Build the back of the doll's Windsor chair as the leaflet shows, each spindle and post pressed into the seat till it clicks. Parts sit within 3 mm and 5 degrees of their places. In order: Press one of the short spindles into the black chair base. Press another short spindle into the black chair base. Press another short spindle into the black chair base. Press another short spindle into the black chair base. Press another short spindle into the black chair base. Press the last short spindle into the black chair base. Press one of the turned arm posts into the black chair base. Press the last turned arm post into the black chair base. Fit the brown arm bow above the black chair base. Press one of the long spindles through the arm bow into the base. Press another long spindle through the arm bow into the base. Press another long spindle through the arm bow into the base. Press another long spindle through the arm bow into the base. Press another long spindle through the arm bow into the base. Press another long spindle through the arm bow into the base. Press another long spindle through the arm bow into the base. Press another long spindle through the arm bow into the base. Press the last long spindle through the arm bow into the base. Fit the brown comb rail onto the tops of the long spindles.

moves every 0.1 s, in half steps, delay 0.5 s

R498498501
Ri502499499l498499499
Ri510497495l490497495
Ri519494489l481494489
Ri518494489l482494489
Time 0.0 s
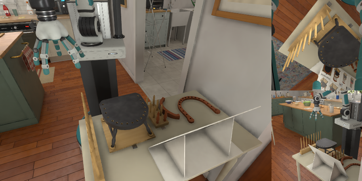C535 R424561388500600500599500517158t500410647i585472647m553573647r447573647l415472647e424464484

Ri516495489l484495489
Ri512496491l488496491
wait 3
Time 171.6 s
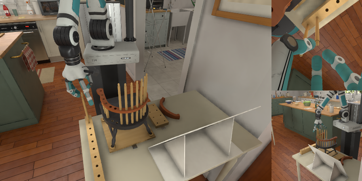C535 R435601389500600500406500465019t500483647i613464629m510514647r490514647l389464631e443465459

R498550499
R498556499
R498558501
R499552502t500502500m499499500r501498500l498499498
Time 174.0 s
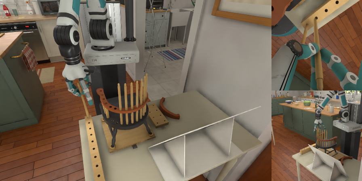C535 R436594388500600499409500459003t500492645i597469641m506509646r493507646l401468640e444464464

R566438450502480501500
R572440458502480501500l500500499
R576442468500480500500l502501501
R579446479498480499500l504501502
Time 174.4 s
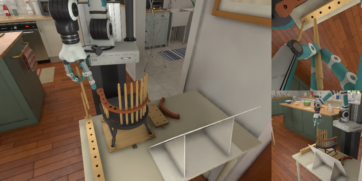C535 R444574381500600499416499446003t500492645i590471644m506509646r494507646l405469643e445463471

R579452487500482500500r518481481l505502502
R569474493500482500500
R554498493500482500500
R530514496500486500500t500522483i499500501m485480482r516482483
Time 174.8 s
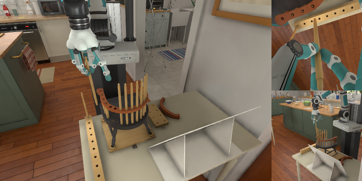C535 R460561371499600500425499433003t500492645i590471645m506509646r494507646l406470643e447464466

R511520499500492500500t500517489i498500501m488484487r514486488l501500501
R499514502500496500500
Ri499500500l500500501
R497498503499500498500t500518488
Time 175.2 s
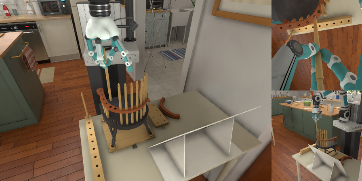C535 R475555369498600500436498423003t500492645i590471645m506509646r494508646l411471645e450464463

hold
Ri501500500r514487487l499500499
hold
hold
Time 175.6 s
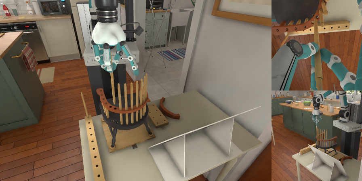C535 R477558368497600500439498421004t500491646i588471646m506509646r494508647l412471646e451465462

R496498501
hold
hold
hold
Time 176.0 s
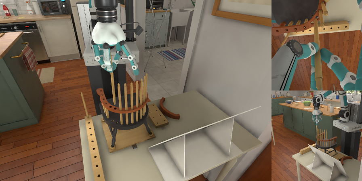C535 R477558369498600499439498421004t500491646i589471645m507509646r494508646l411471645e451464462

R495508503497500497500
R495518505495500496500
R495522505497500497500
R497520503
R498512501
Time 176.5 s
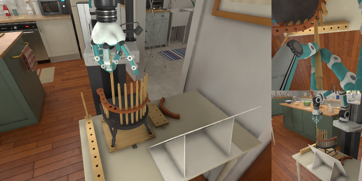C535 R477558368498600499439499421004t500491646i589471645m507509646r494508646l410471645e451464462

hold
hold
hold
R499504502
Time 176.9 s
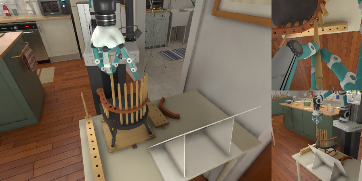C535 R477562369500600497439498421004t500491646i589471645m507509646r494508646l410471645e450464462

R500512500
R500514500
R498516501
R497526503
R497536503
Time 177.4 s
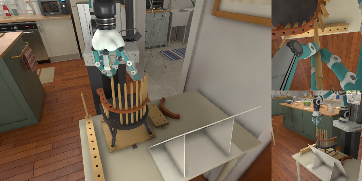C535 R477563369500600497439498421004t500491646i589471645m507509646r494508646l410471645e450464462

R498544501498500499500
R496550501
R495552503
R498546501
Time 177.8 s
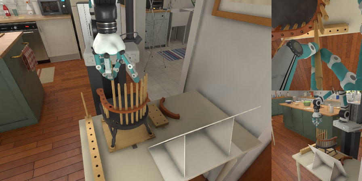C535 R477567368500600497439498421004t500491646i589471645m507509646r494508646l410471645e451465460

R498538501
R497528503r515488488l501500500
R497524503
R498522501
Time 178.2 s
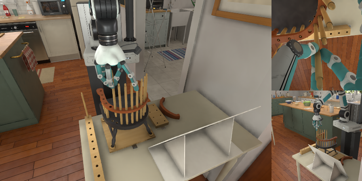C535 R477578369500600497439498421004t500491646i589471645m507509646r494508646l410471645e452466456

R498518501
R497514503501500498500t500519487m486483485r515487487
R497516503t500521485m485482483r516485485
Rt500524482m483480481r517483483
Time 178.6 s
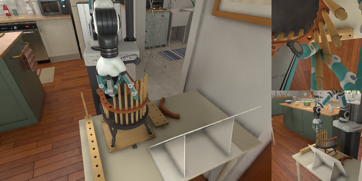C535 R477586369500600497439498421004t500491646i589471645m507509646r494508646l411471645e453467452

R498500501t500525481m483479481r517483483
R498488501
R498488501m482479480
hold
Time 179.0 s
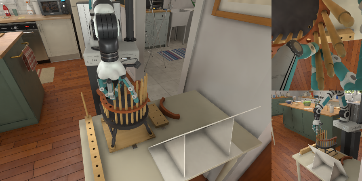C535 R477589368501600496439498421003t500491646i589471645m507508646r495508646l412471645e454468451

hold
R498492501t500513491m490489491r509491492
R498496501t500499500m500499500r500499500
Rm500501500r500501500
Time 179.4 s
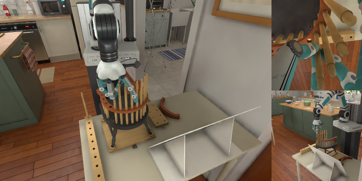C535 R477588369501600497439498421003t500491646i589471645m507508646r495508646l411471645e453468451

Rm500501500r500501500
R499498502t500500499m500501499r500501499
Rt500499499i502500499r500501499l498499499
Rt500495499i503499499m503504499r498504499l497499499
Rt500493500i513496493r497505500l487496493
Rt500495501i514495491m502504501l484495491
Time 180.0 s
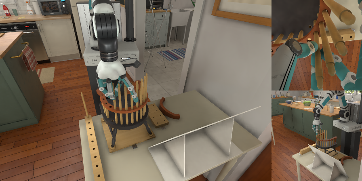C535 R477588368501600497439498421007t500489647i589471645m508509647r493508647l411471645e453467451

Ri512496492m500502501l485495490
R498488501502500501500i510497492l488496491
R498468501504500501500i509497492l492497493
R498442501506500502500i507498494
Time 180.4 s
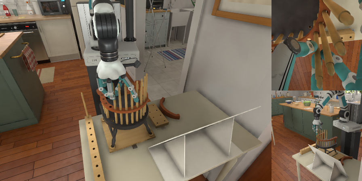C535 R477588368501600497439498421012t500486646i592470644m509512646r492511646l409470644e453468451

R497416503i505498496
R495404505500502500500l497499497
R492400506500506500500
R475416516500510500500
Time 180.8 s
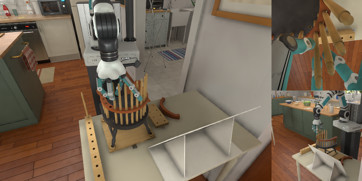C535 R477586368501600498439499421019t500482647i607466635m510515647r490514646l391465633e453467452

R449446531500514500500
R430484547502516501500
R423522551502514501500
R424544549500512500500
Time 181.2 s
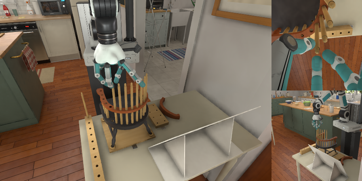C535 R476568369500600499438499422019t500482647i613463629m510514647r490515646l390464631e451465461

R426550549500510500500
R426550549500510500500
R426550549499510502500
R426552548501510502500
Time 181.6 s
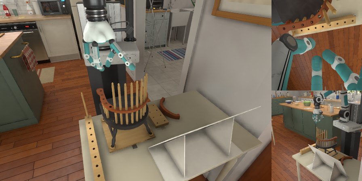C535 R465560376500600500430500429019t500482647i613463629m510514647r490515646l388463630e447463472

R431558545502510501500
R441568539500512500500
R454576530499512502500
R469574520499510502500
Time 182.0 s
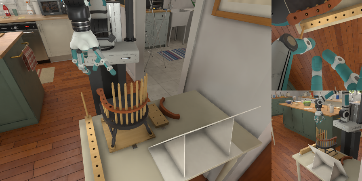C535 R449571387501600499424500435019t500482647i613463629m510514647r490515646l388463630e446463479

R482566512499508502500
R490552505
R495536503500504500500
R499520502
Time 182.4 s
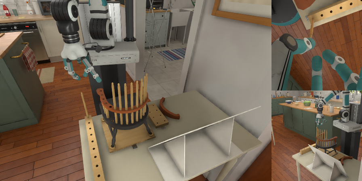C535 R435585396501600500419501442019t500482647i613463629m510514647r490515646l388463630e445463477

hold
hold
hold
hold
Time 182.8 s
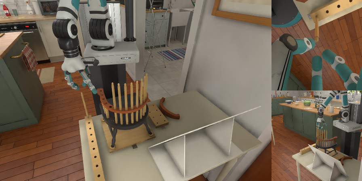C535 R431599398500600500416500446019t500482647i613463629m510514647r490515646l388463630e443463468

hold
R500500500
hold
hold
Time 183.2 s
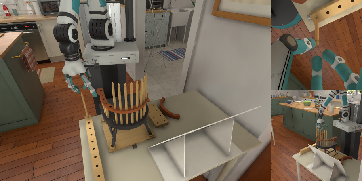C535 R431600398500600500416500446019t500482647i613463629m510514647r490515646l388463630e443464467

hold
R498516499
R496536499
R498552499
R498558499
R499556502
R499552502t500502500m499498500r500499500l499500499
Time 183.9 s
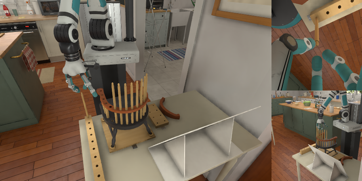C535 R432602398500600500416500446019t500482647i613463629m510514647r490515646l388463630e443464465

R499540502t500505500m497496500r502496500
R498526501t500505500m497496500
R498512501t500505500m497495500r503496500
Rt500505500m497495500r503496500
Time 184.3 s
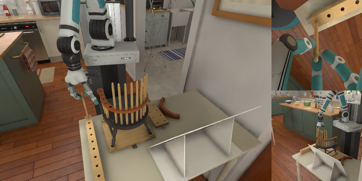C535 R431613398500600500416500446019t500482647i613463629m510514647r490515646l388463630e441466456

Rt500505500m497495500r503496500
Rt500501500r502498500
Rt500511493i499501501m493491493r506492494l499500499
R499500502t500521484i496501504m488484485r512484486l502501502
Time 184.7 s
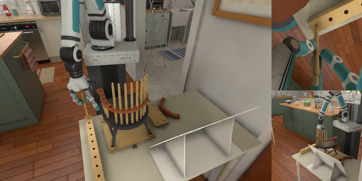C535 R431621398500600500416500446012t500487647i613463629m508511647r491512647l389464631e440469447

Rt500529477i493502506m484479480r516479481l505502504
Rt500524482m487482484r513483485l506502505
R499488502t500523483i494502505m488483485l506502505
R499466502t500519487i494502505m490486489r510486489l506502505
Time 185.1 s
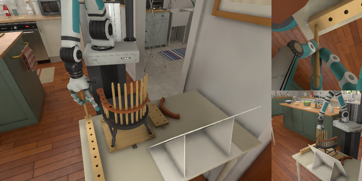C535 R431621398500600500416500446006t500489647i612463630m506508648r493509647l390464632e440469447

R499440502i494502505
R499414502i494502504
R500400500t500520485i497501502m489485487r511484487
R501394498500498500500t500523483m488483485r513482485
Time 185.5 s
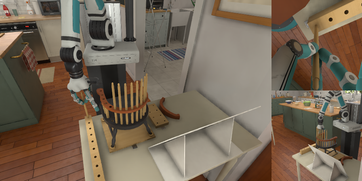C535 R431620398500600500416500446003t500491646i606465635m505507646r494509646l395466637e440469448

R504394493502494501500t500525481i497501502m486481483r514480483
R510396486502494501500t500526480m486480483r515480482
R519402476500496500500i498501501
R529410463500494500500
